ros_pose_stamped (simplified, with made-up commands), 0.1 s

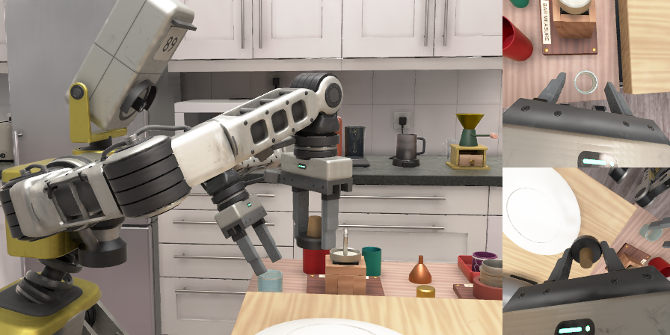R 466 -142 164, 0 0 -100, -74 67 0, 53. L 350 35 63, 52 -5 -85, -11 -99 0, 73. Base. Camera 600 -1003 397, -26 96 -15, 97 26 -1
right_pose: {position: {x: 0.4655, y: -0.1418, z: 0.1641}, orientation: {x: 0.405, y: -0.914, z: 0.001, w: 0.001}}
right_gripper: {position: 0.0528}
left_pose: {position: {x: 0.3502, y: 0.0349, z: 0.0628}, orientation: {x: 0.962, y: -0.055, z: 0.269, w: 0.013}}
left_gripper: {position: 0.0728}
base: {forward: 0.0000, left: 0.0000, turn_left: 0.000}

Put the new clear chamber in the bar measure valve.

right_pose: {position: {x: 0.4656, y: -0.1418, z: 0.1642}, orientation: {x: 0.405, y: -0.914, z: 0.001, w: 0.001}}
right_gripper: {position: 0.0428}
left_pose: {position: {x: 0.3560, y: 0.0324, z: 0.0388}, orientation: {x: 0.961, y: -0.055, z: 0.269, w: 0.013}}
base: {forward: -0.0002, left: 0.0000, turn_left: 0.000}
